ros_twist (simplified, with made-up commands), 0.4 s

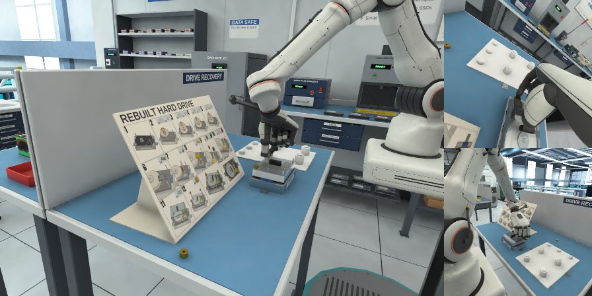R 485 179 55, 0 -3 -100, -14 -99 3, 0, tips 23 50 154, 26 82 156, 9 62 91, -14 59 81, -31 59 73. Base. Camera 218 1053 369, 45 -84 -31, -88 -48 4

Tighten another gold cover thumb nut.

twist: {linear: {x: 0.004, y: 0.003, z: 0.000}, angular: {x: 0.00, y: 0.01, z: -2.01}}
gripper: {position: 0.000}
thumb: {thumb_x: 0.000, thumb_y: 0.000, thumb_z: 0.000}
index: {index_x: 0.000, index_y: 0.000, index_z: 0.000}
middle: {middle_x: 0.000, middle_y: 0.006, middle_z: -0.005}
ring: {ring_x: 0.000, ring_y: 0.003, ring_z: -0.001}
little: {little_x: 0.000, little_y: 0.000, little_z: 0.000}
cmd_vel: {linear: {x: 0.000, y: 0.000}, angular: {z: 0.000}}
